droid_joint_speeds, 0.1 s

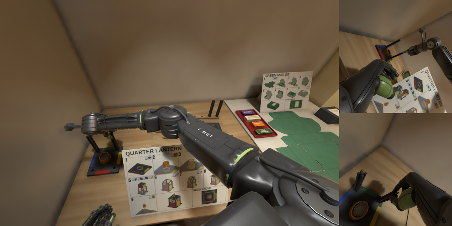R joints 77 -4 -92 57 41 -80 91, 606 43 154, 2 0 -100, 93 -37 2, 2, tips 16 34 123, 16 57 125, 6 45 63, -10 43 56, -22 42 51. L joints -49 11 -4 125 118 -21 -12, 270 100 152, 42 -90 8, -89 -39 26, 26, tips 15 -27 124, 21 -67 125, 4 -67 126, -12 -68 122, -27 -70 109. Torso joints 464. Base. Camera 92 -37 681, 67 -34 -66, -45 -89 0

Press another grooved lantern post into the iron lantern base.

[0.00, 0.00, 0.00, 0.01, 0.00, 0.00, 0.00, 1.00, -0.010, -0.003, 0.004, 0.000, 0.000, 0.000, 0.000, 0.000, 0.000, 0.000, 0.000, 0.000, 0.000, 0.000, 0.000, 0.00, 0.00, 0.00, 0.00, 0.00, 0.00, 0.00, 0.73, 0.000, 0.000, 0.000, 0.000, 0.000, 0.000, 0.000, 0.000, 0.000, 0.000, 0.000, 0.000, 0.000, 0.000, 0.000, -0.001, 0.000, 0.000, 0.00]
